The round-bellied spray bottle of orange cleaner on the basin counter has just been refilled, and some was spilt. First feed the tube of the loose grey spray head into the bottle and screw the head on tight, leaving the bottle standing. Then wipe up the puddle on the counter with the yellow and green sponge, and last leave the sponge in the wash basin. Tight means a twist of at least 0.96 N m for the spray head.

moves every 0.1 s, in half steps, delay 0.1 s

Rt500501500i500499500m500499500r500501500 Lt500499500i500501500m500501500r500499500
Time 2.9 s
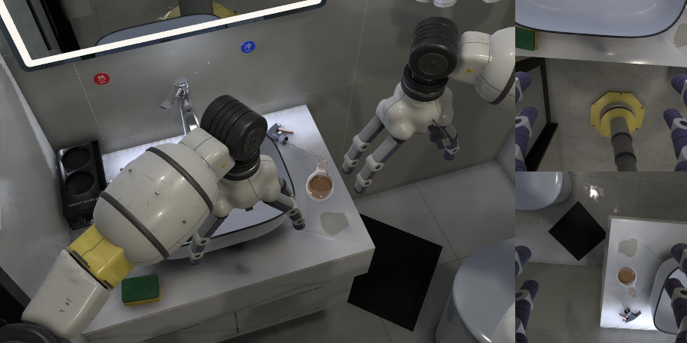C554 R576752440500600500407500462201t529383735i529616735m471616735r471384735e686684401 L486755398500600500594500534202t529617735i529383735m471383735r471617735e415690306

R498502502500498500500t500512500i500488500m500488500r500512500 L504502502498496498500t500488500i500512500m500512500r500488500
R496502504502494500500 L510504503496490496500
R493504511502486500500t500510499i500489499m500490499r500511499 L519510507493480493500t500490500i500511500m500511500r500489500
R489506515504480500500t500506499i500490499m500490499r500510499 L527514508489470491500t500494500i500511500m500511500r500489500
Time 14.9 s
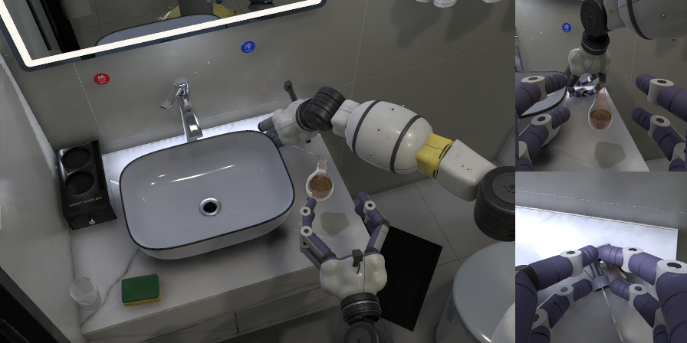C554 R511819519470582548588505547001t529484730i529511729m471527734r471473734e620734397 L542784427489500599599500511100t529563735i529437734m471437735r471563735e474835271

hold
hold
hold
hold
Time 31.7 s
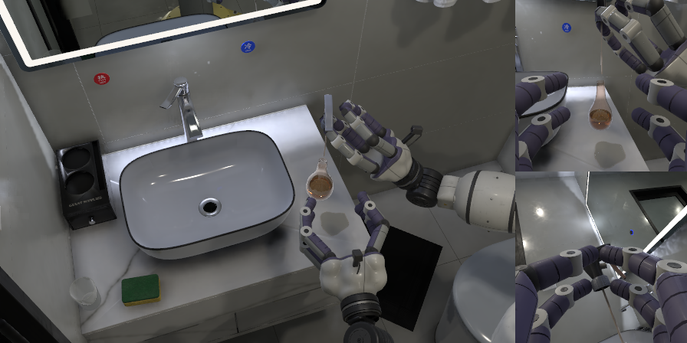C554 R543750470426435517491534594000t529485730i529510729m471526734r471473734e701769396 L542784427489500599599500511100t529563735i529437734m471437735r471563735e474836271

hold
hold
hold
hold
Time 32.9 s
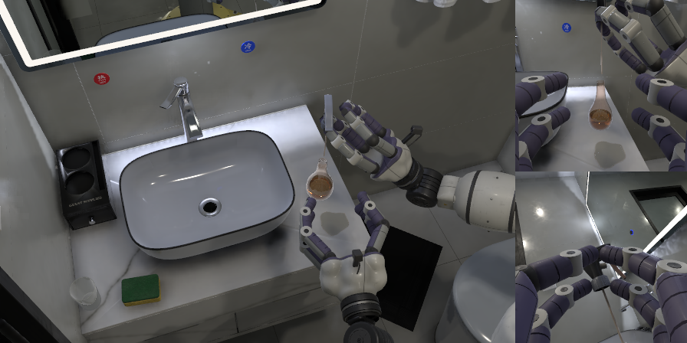C554 R543750470426435517491534594000t529485730i529510729m471526734r471473734e701769396 L542784427489500599599500511100t529563735i529437734m471437735r471563735e474836271

hold
hold
hold
hold
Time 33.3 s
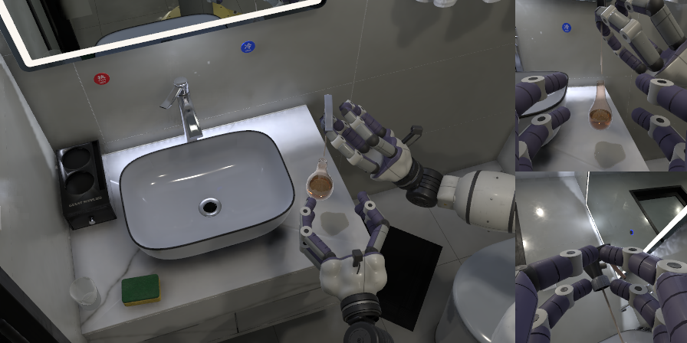C554 R543750470426435517491534594000t529485730i529510729m471526734r471473734e701769396 L542784427489500599599500511100t529563735i529437734m471437735r471563735e474836271

hold
hold
hold
hold
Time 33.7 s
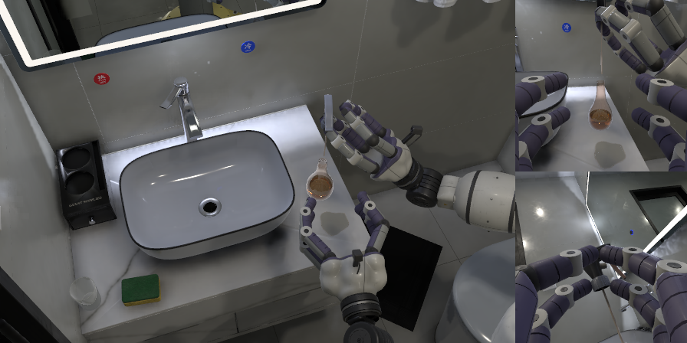C554 R543750470426435517491534594000t529485730i529510729m471526734r471473734e701769396 L542784427489500599599500511100t529563735i529437734m471437735r471563735e474836271

hold
hold
hold
hold
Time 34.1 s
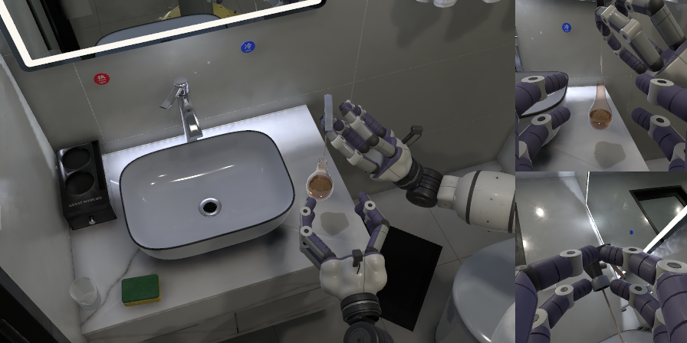C554 R543750470426435517491534594000t529485730i529510729m471526734r471473734e701769396 L542784427489500599599500511100t529563735i529437734m471437735r471563735e474836271

hold
R500502500
R500506500
R500514500500498502500
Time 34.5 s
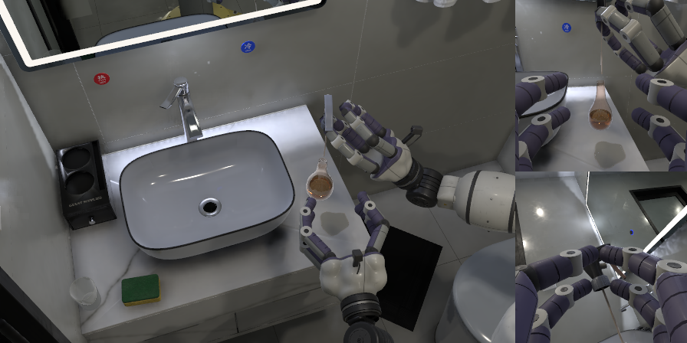C554 R543750470426435517491534594000t529485730i529510729m471526734r471473734e700769396 L542784427489500599599500511100t529563735i529437734m471437735r471563735e474836271

R498522502
R498530502
R500536504
R500544504
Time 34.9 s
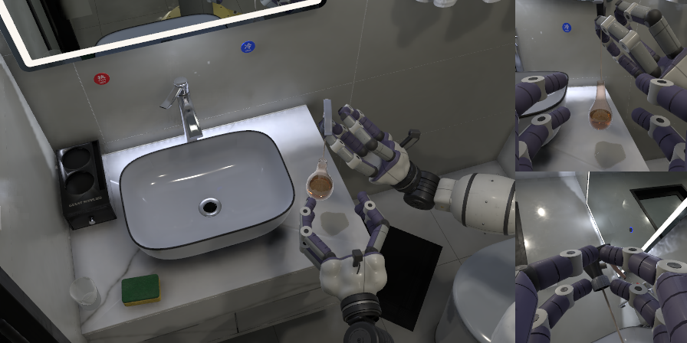C554 R543755470427434516490534594000t529485730i529510729m471526734r471473734e698771395 L542784427489500599599500511100t529563735i529437734m471437735r471563735e474836271

R498552504
R498552504e478520496
R500552504e478518496
R500550504e477520494
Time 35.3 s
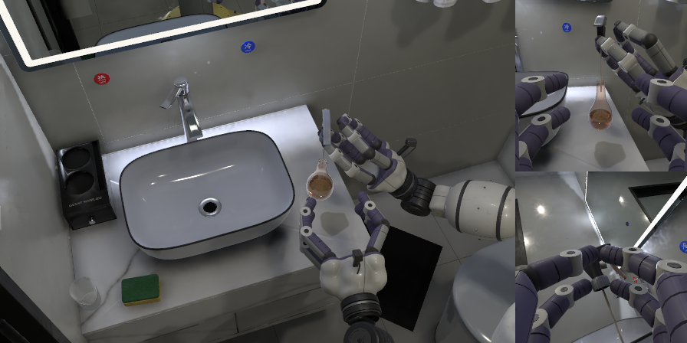C554 R543766471427434516490534594000t529485730i529510729m471526734r471473734e693776394 L542784427488500599599500512100t529563735i529437734m471437735r471563735e474836271

R498552502e477524492
R500552500e479526492
R500552500e479526492
R500548500e477522494
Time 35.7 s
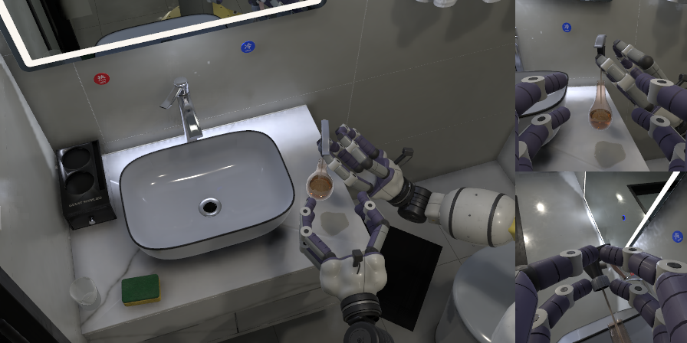C554 R544776471427434516490534594000t529485730i529510729m471526734r471473734e689779393 L542785427488500599599500512100t529563735i529437734m471437735r471563735e474836271

R498544500
R498534500
R500520500
R500508500
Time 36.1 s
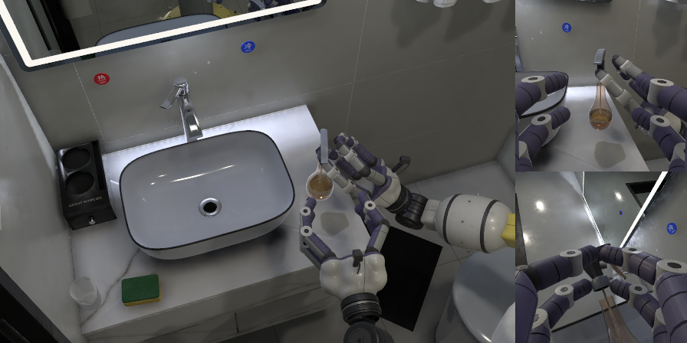C554 R543784471427434516490534594000t529485730i529510729m471526734r471473734e685783392 L542784427489500599599500511100t529563735i529437734m471437735r471563735e474836271

hold
hold
hold
hold
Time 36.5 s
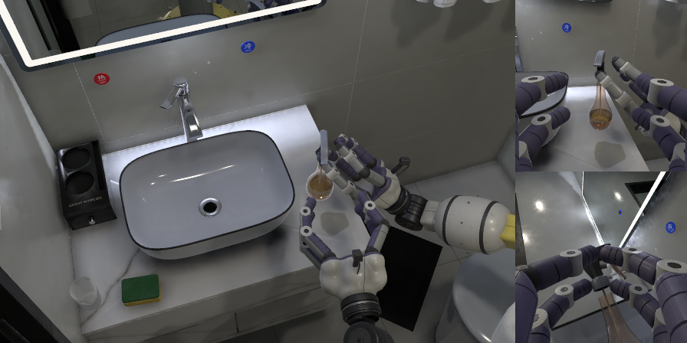C554 R543785471427434516490534593000t529485730i529510729m471526734r471473734e685784392 L542784427489500599599500511100t529563735i529437734m471437735r471563735e474836271

hold
hold
hold
hold
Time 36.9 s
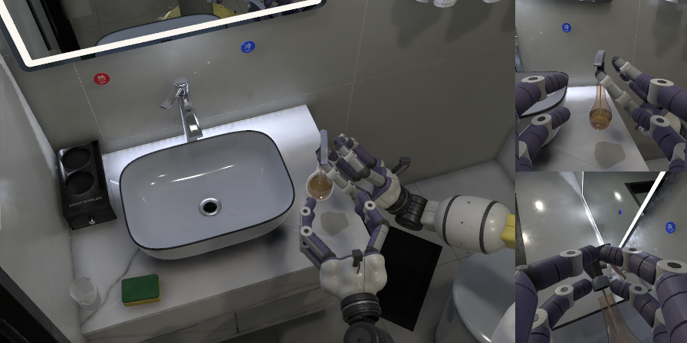C554 R543785471427434516490534593000t529485730i529510729m471526734r471473734e685784392 L542784427489500599599500511100t529563735i529437734m471437735r471563735e474836271

hold
hold
hold
hold
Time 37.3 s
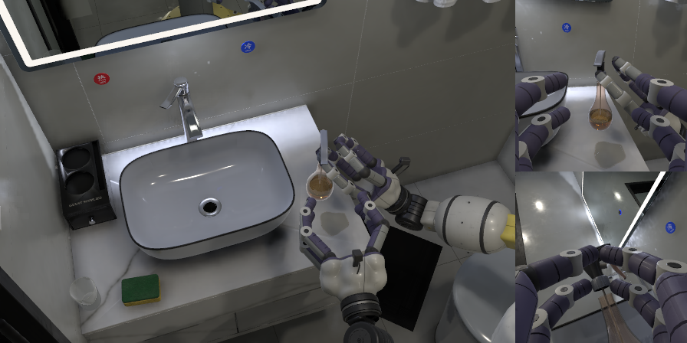C554 R543785471427434516490534593000t529485730i529510729m471526734r471473734e685784392 L542784427489500599599500511100t529563735i529437734m471437735r471563735e474836271

hold
hold
hold
hold
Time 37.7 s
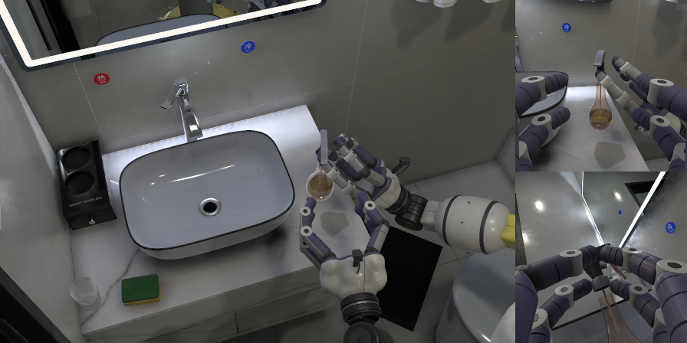C554 R543785471427434516490534593000t529485730i529510729m471526734r471473734e685784392 L542784427489500599599500511100t529563735i529437734m471437735r471563735e474836271

hold
hold
hold
hold
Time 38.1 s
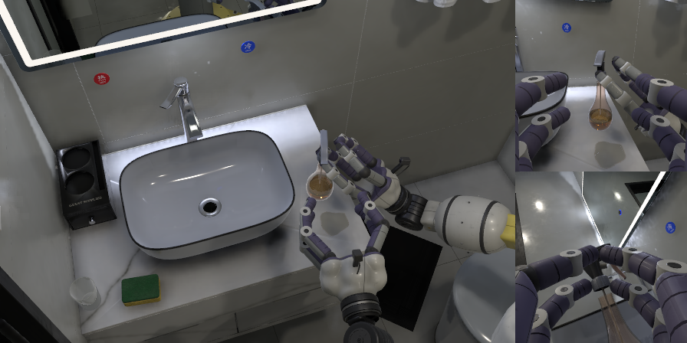C554 R543785471427434516490534593000t529485730i529510729m471526734r471473734e685784392 L542784427489500599599500511100t529563735i529437734m471437735r471563735e474836271

hold
hold
hold
hold
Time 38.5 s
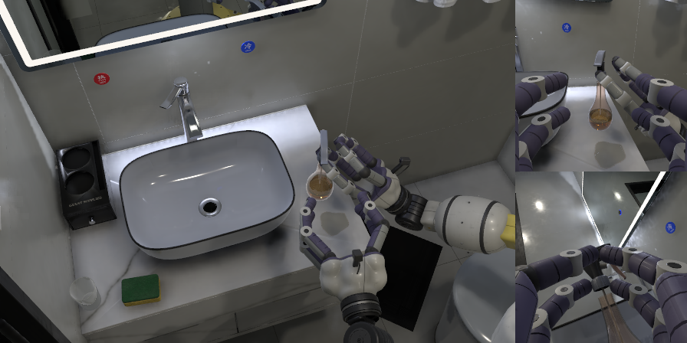C554 R543785471427434516490534593000t529485730i529510729m471526734r471473734e685784392 L542784427489500599599500511100t529563735i529437734m471437735r471563735e474836271

hold
hold
hold
hold
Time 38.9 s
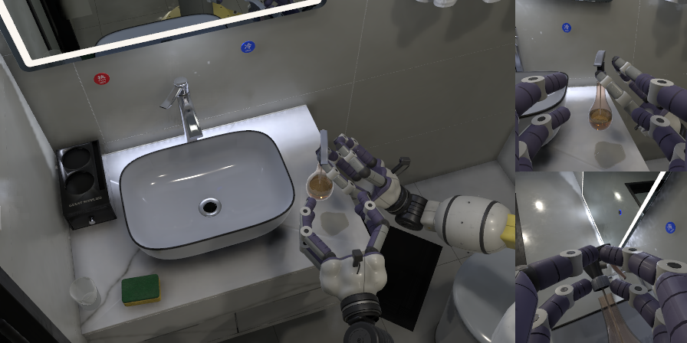C554 R543785471427434516490534593000t529485730i529510729m471526734r471473734e685784392 L542784427489500599599500511100t529563735i529437734m471437735r471563735e474836271

R500504500
R500506500
R500510500
R502510500
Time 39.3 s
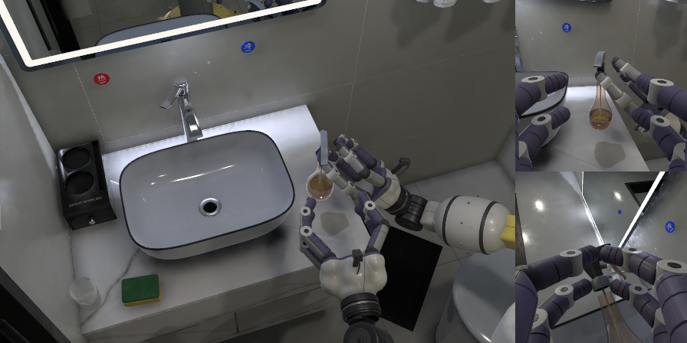C554 R543785471427434516490534593000t529485730i529510729m471526734r471473734e685784391 L542784427489500599599500511100t529563735i529437734m471437735r471563735e474836271

R502512500
R500514500
R498514500
R498514500
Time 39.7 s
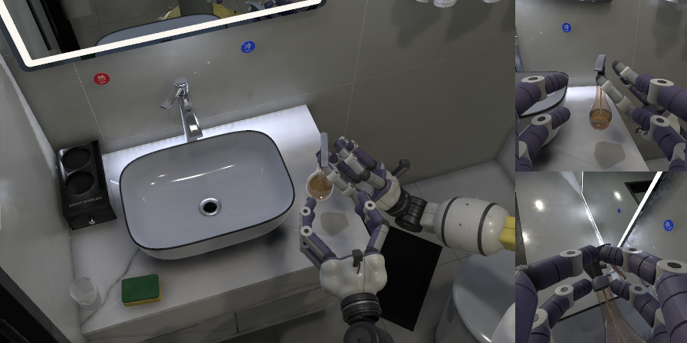C554 R544788471427434516490534593000t529485730i529510729m471526734r471473734e683786391 L542784427489500599599500511100t529563735i529437734m471437735r471563735e474836271

R500510500
R500506498
hold
R500502500
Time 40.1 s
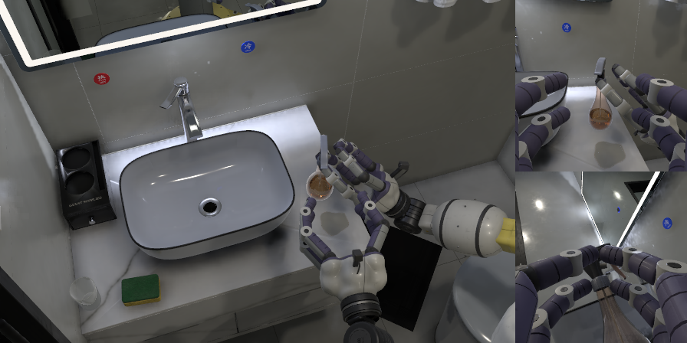C554 R543790471427434516490534593000t529485730i529510729m471526734r471473734e682786390 L542784427489500599599500511100t529563735i529437734m471437735r471563735e474836271

hold
hold
hold
hold
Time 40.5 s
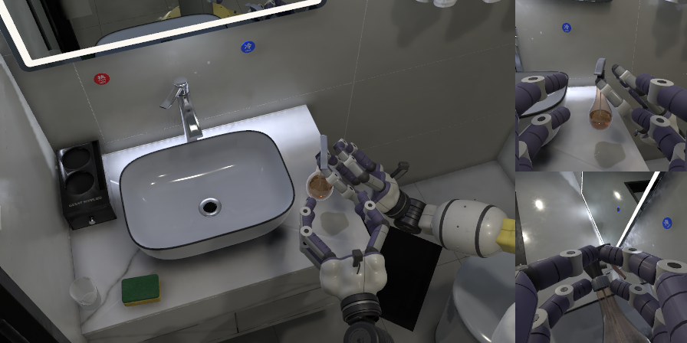C554 R543790471427434516490534593000t529485730i529510729m471526734r471473734e682786390 L542784427489500599599500511100t529563735i529437734m471437735r471563735e474836271

hold
hold
hold
hold
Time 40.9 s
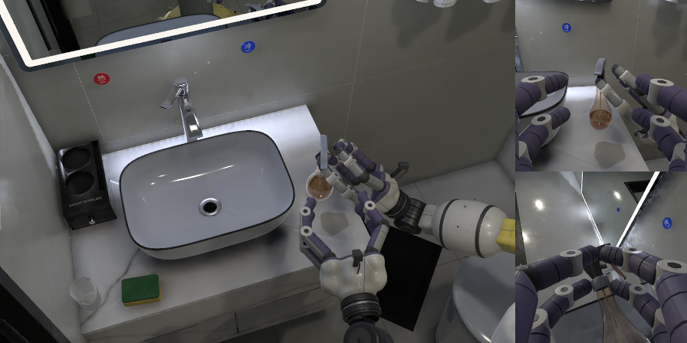C554 R544790471427434516490534593000t529485730i529510729m471526734r471473734e682786390 L542784427489500599599500511100t529563735i529437734m471437735r471563735e474836271

hold
hold
hold
hold
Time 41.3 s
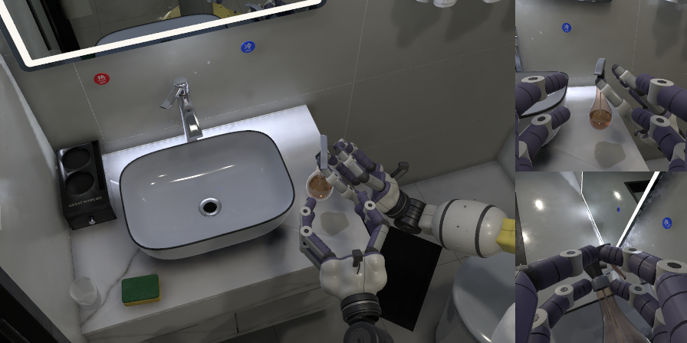C554 R543790471427434516490534593000t529485730i529510729m471526734r471473734e682786390 L542784427489500599599500511100t529563735i529437734m471437735r471563735e474836271

hold
hold
hold
hold
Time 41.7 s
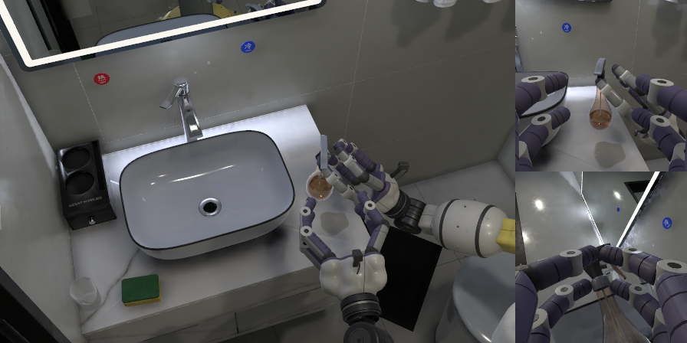C554 R544790471427434516490534593000t529485730i529510729m471526734r471473734e682786390 L542784427489500599599500511100t529563735i529437734m471437735r471563735e474836271

hold
hold
hold
hold
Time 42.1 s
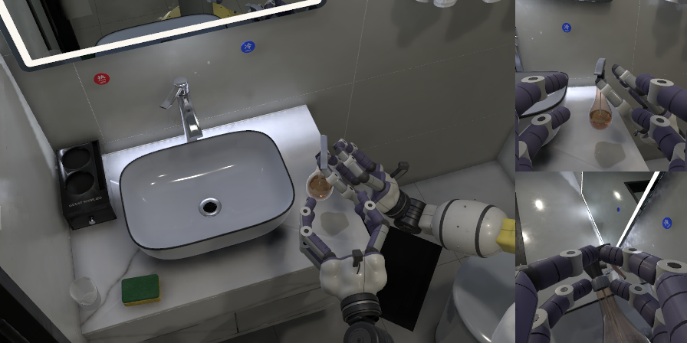C554 R543790471427434516490534593000t529485730i529510729m471526734r471473734e682786390 L542784427489500599599500511100t529563735i529437734m471437735r471563735e474836271

hold
hold
hold
hold
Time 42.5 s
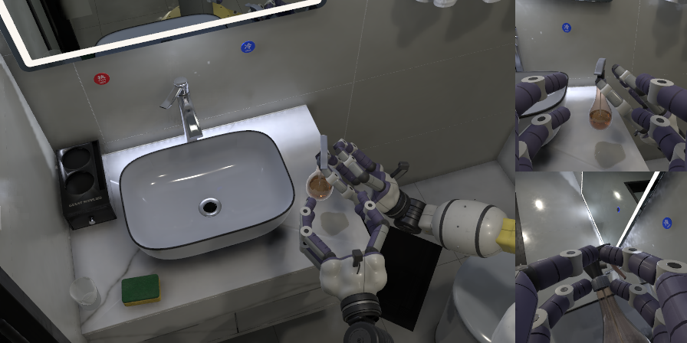C554 R544790471427434516490534593000t529485730i529510729m471526734r471473734e682786390 L542784427489500599599500511100t529563735i529437734m471437735r471563735e474836271

hold
hold
hold
hold
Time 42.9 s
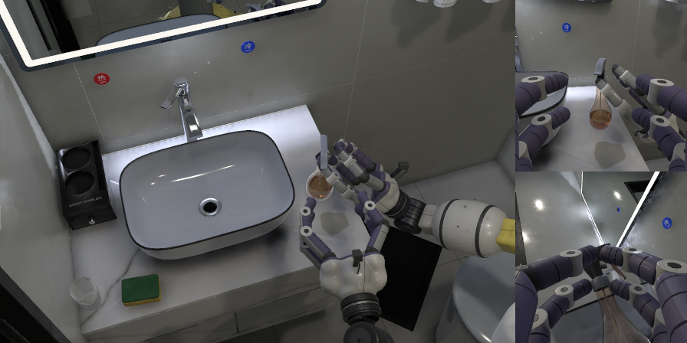C554 R544790471427434516490534593000t529485730i529510729m471526734r471473734e682786390 L542784427489500599599500511100t529563735i529437734m471437735r471563735e474836271

hold
hold
hold
hold
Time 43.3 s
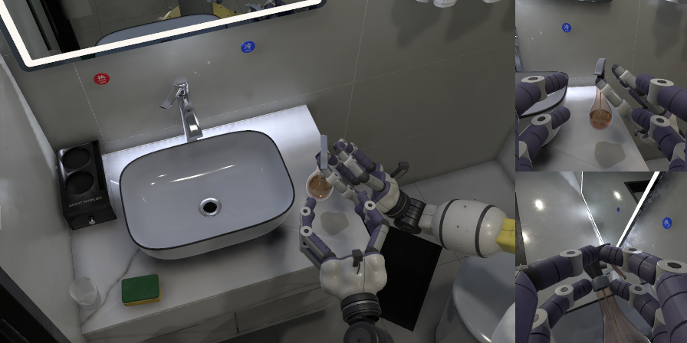C554 R544790471427434516490534593000t529485730i529510729m471526734r471473734e682786390 L542784427489500599599500511100t529563735i529437734m471437735r471563735e474836271

R502502500
R502504500t500497501i500504501m500487496r500514495
R502506498t500489503i500513504m500497499r500504498
R502510498t500483504i500522505m500507500r500494500
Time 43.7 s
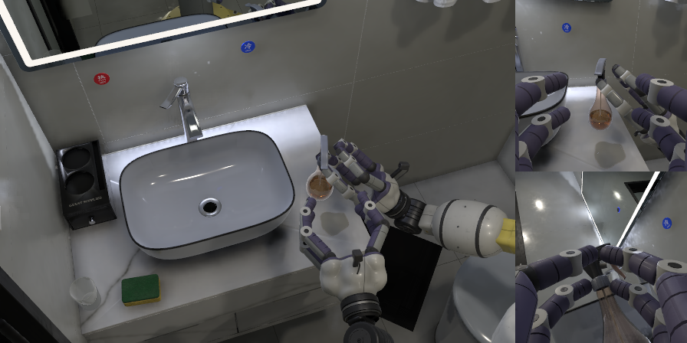C554 R544790471427434516490534593009t529480732i529515730m471527734r471472735e682787390 L542784427489500599599500511100t529563735i529437734m471437735r471563735e474836271

R502512498t500484503i500520504m500509500r500492500
R502510498m500509500r500492500
Rm500504500r500496500
hold
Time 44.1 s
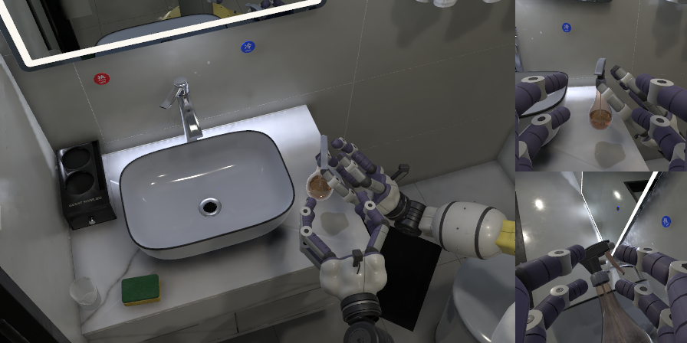C554 R544792471427434516490534593043t529465735i529534734m471536734r471465734e682787390 L542784427489500599599500511100t529563735i529437734m471437735r471563735e474836271

hold
hold
R506500500
R514500501
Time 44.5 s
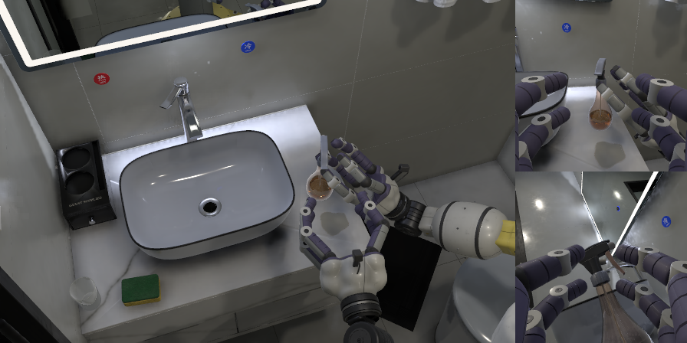C554 R544792471427434516490534593044t529464735i529535734m471536734r471464734e682787390 L542784427489500599599500511100t529563735i529437734m471437735r471563735e474836271

R528498500
R540496501
R552494500
R563492505502500496500
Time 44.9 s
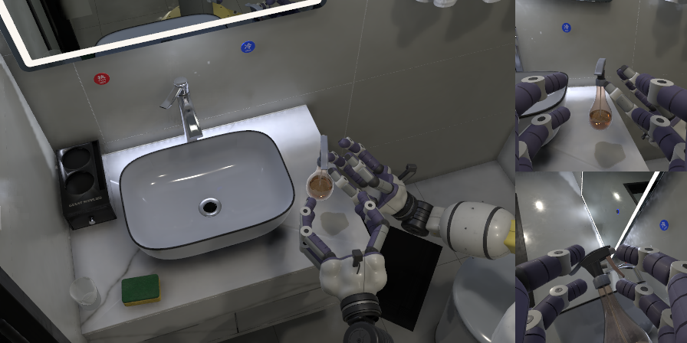C554 R550791471427434517491535593044t529464735i529535734m471536734r471464734e687787390 L542784427489500599599500511100t529563735i529437734m471437735r471563735e474836271

R563484507501498488500
R559472513502498480500
R550462518504500470500
R542458523503502460500
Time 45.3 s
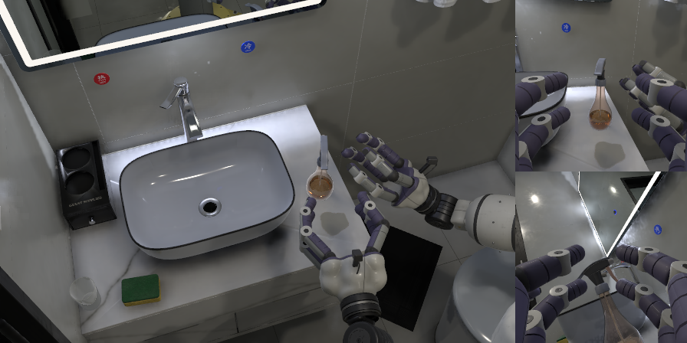C554 R563787473419444518496535593044t529464735i529535734m471536734r471464734e708776390 L542784427489500599599500511100t529563735i529437734m471437735r471563735e474836271

R538456525502504456500
R534460523500506454500
R528468522496510454500
R524472520492514454500t500505500i500496500m500496500r500505500
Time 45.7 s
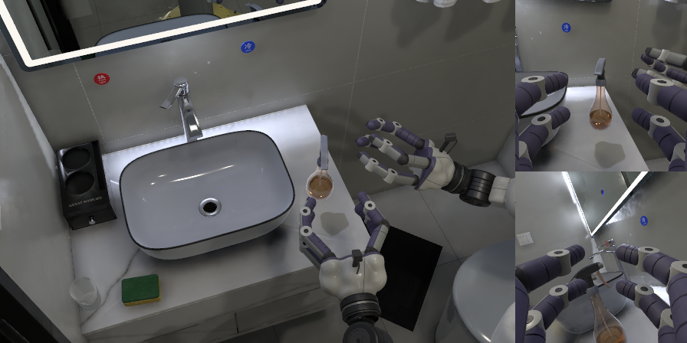C554 R569781478408467522510535593044t529464735i529535734m471536734r471464734e724760390 L542784427489500599599500511100t529563735i529437734m471437735r471563735e474836271

R516474519489518457500
R509474517485520459500t500505500i500496500m500496500
R501480514481520461500t500501500i500501500m500501500r500500501
R497478514477520464500t500504499i500495499m500495499r500505499
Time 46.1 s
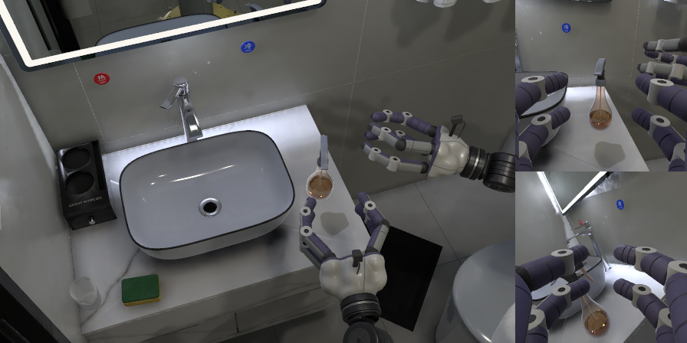C554 R571777482407496537533538587035t529470735i529531734m471532734r471469734e739745386 L542785427489500599599500511100t529563735i529437734m471437735r471563735e474836271

R493480507473518466500t500501500i500498500m500497500r500502500 L500502502500498500500
R490480503469518468500t500504499i500495499m500495499r500505498e504486500 L500508506
R494484498466518471500t500499501i500501501m500500501r500499501e491482509 L503514508500496500500
R496484496462518475500i500501501r500499501 L505520512498494500500
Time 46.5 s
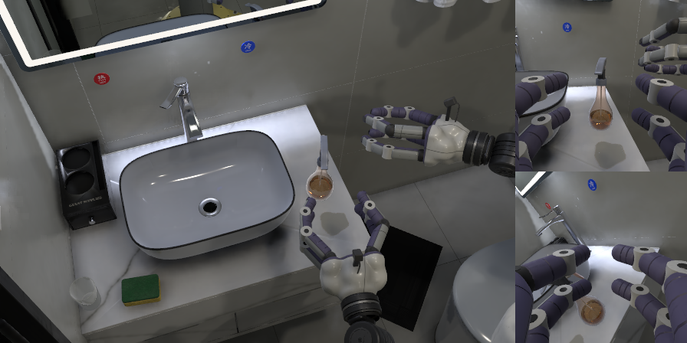C554 R571775484415525547553545572029t529473734i529528734m471528734r471472734e743738385 L542785427488500599599500512100t529563735i529437734m471437735r471563735e475836271

R496478498460518477500 L507526515496492500500e531502510
R493480493458516477500t500499500 L508530519496490500500e535502513
R493478493458516477500 L506534522496490498500e537502513
R493480491456516477500 L508534521496490498500e541502511
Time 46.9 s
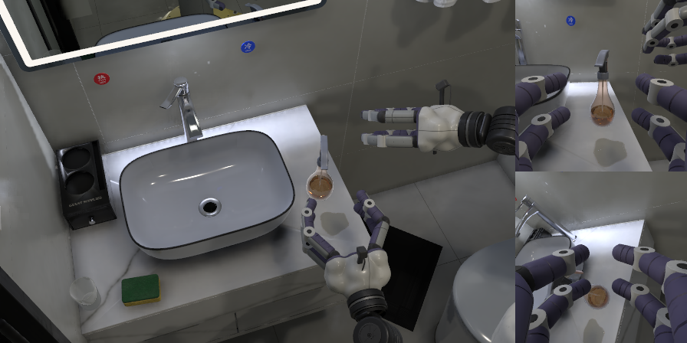C554 R571772483427550546568553550032t529471735i529529735m471530735r471471735e738730389 L543791431482502598598500518100t529563735i529437734m471437735r471563735e480837272

R493476493456516477500 L506534522496490498500e539500511
R487474491458514477500 L506534524496490498500e537498513
R481476493460516475500 L504536526496492498500e531498514
R473478494460516475500 L504532528496494498500e529496516
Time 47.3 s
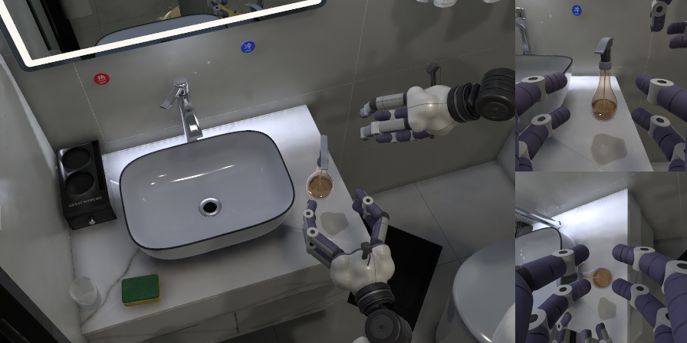C554 R570768480440572534580554526033t529471735i529529735m471530735r471471735e726719395 L544798436474504596597500526100t529563735i529437734m471437735r471563735e488837275

R463480495462516471500 L502532528496494500500e525496516
R455484494465514469500 L502528528496494500500e521494516
R443488493469512466500 L500528528
R437492491475508466500 L498526526498496498500
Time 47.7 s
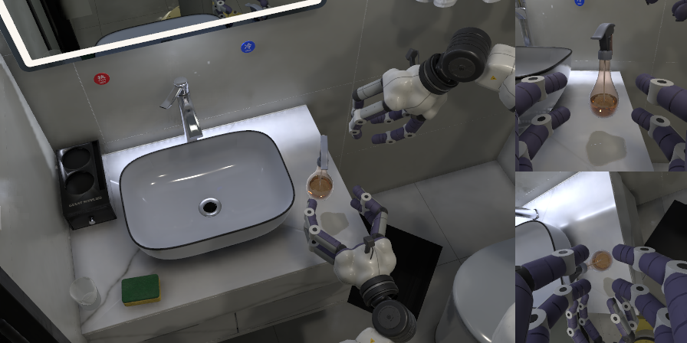C554 R564765478458589517590543504033t529471735i529529735m471530735r471471735e704709403 L544804442469506595595500531100t529563735i529437734m471437735r471563735e495836278

R431498489483504465500 L500524524496496498500
R429504486489502467500 L502520520
R426504482491500469500 L500518520496498498500
R424504480493498468500 L497520518498498498500
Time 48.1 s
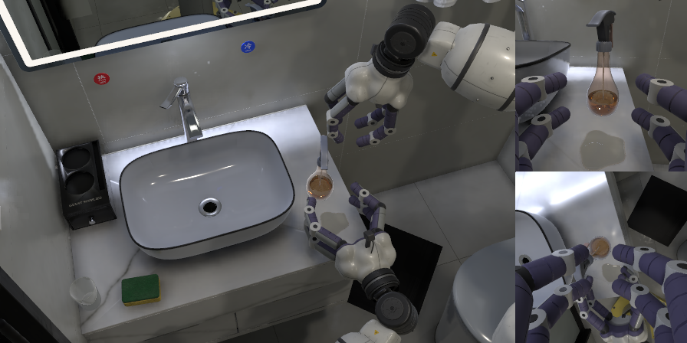C554 R551765474478598504598522497033t529471735i529529735m471530735r471471735e671701406 L544809446466507594594500534100t529563735i529437734m471437735r471563735e499835281

R428506480498498470500 L499518516
R436506481500496474500 L501514512498500500500
R451504484502496480500 L501508510498500500500
R473502494503498490500 L502504506e497496508
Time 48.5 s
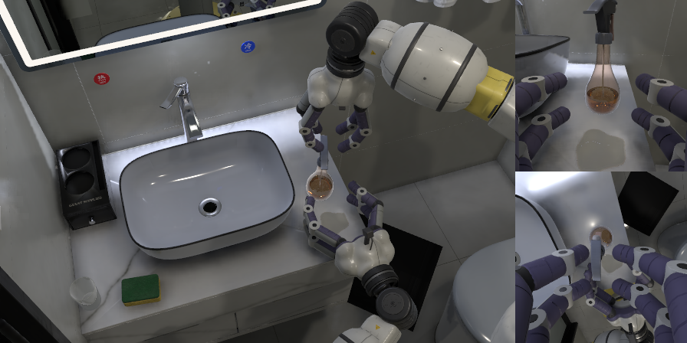C554 R538766469498600499600502500033t529471735i529529735m471530735r471471735e633697400 L544812450464508593593500536100t529563735i529437734m471437735r471563735e502834283

R488502499
R498500502
hold
hold
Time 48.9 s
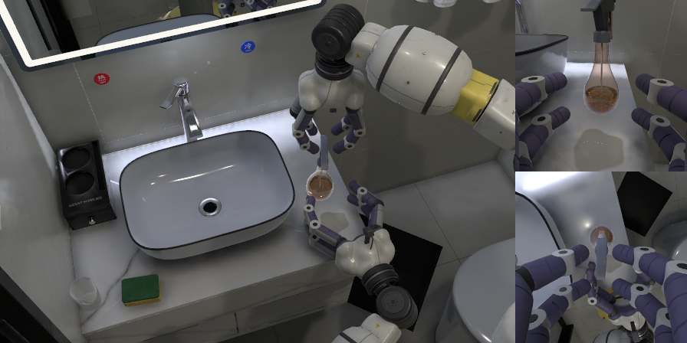C554 R537766469500600500600500500033t529471735i529529735m471530735r471471735e631697399 L544813450464508593593500536100t529563735i529437734m471437735r471563735e501833283

R500502500500500500500
hold
L500502500
R498500500
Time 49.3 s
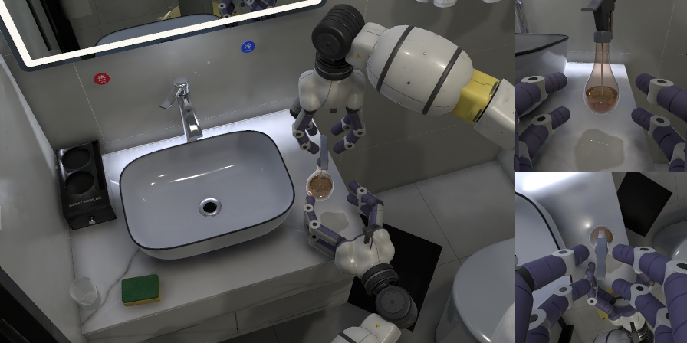C554 R537766469500600500600500500033t529471735i529529735m471530735r471471735e631697399 L544813450464508593593500536100t529563735i529437734m471437735r471563735e501833283

hold
hold
hold
R502506500500502500500t500501500i500499500m500499500r500501500 L497502508
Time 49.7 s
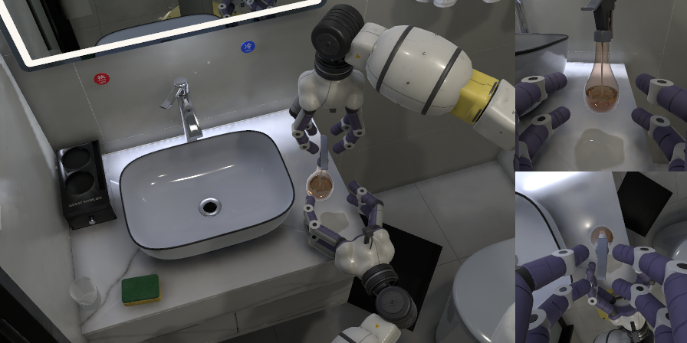C554 R537766469500600500600500500033t529471735i529529735m471530735r471471735e630697399 L544813450464508593593500536100t529563735i529437734m471437735r471563735e501833283

R502512500 L492504521
R502522500500504500500 L487506537
R500530500500504500500 L484508547
R500534500500504500500 L480510550e497480532
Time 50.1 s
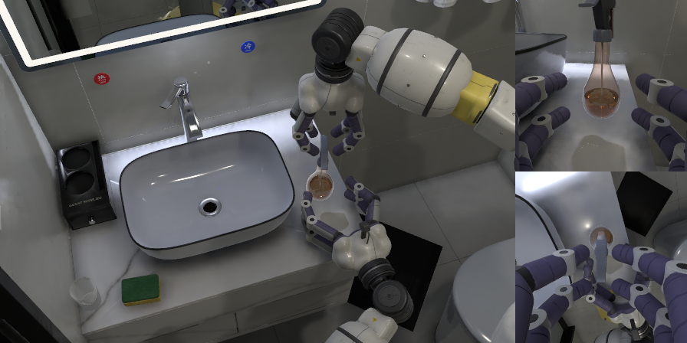C554 R537769469500600500600500498031t529471735i529528735m471529735r471472735e631698400 L542814455464508593593500536100t529563735i529437734m471437735r471563735e501832285

R502534500 L480512548t500495500i500505500m500505500r500495500e492480531
R502530500 L483508539e494482525
R500528500 L486506531t500497500e496486520
R500522500 L490502523t500491498i500513498m500513498r500487498
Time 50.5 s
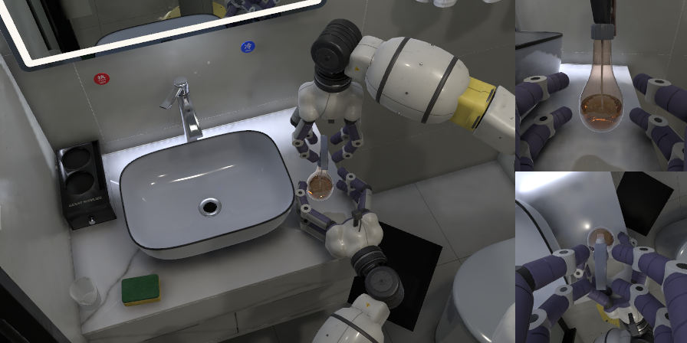C554 R537776469500600500600500497031t529471735i529528735m471529735r471472735e633702401 L538816465464508593593500536091t529558735i529441734m471441735r471559735e501827292

R500516500 L493504515t500499500i500501500m500501500r500499500
hold
R500502500 Lt500504501
Rt500506500i500495500m500495500r500506500 L500500500t500495500i500505500m500505500r500495500
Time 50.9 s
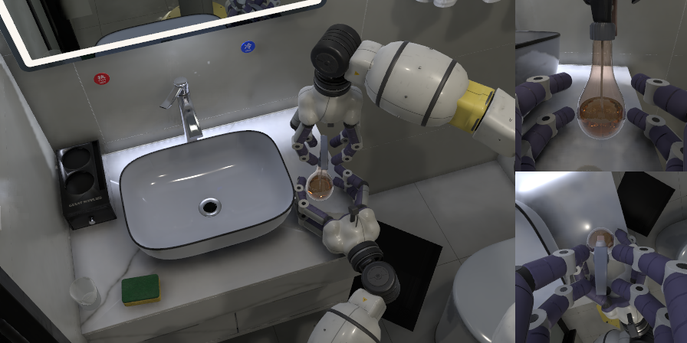C554 R537778469500600500600500497031t529471735i529528735m471529735r471472735e633703401 L538816467464508593593500536087t529557735i529444734m471444735r471556735e501827293

Lt500495500i500505500m500505500r500495500
Rt500506500i500495500m500495500r500506500 Lt500495500i500505500m500505500r500495500
Rt500506500i500495500m500495500r500506500 Lt500495500i500505500m500505500r500495500
Rt500506500i500495500m500495500r500506500 Lt500495500i500505500m500505500r500495500
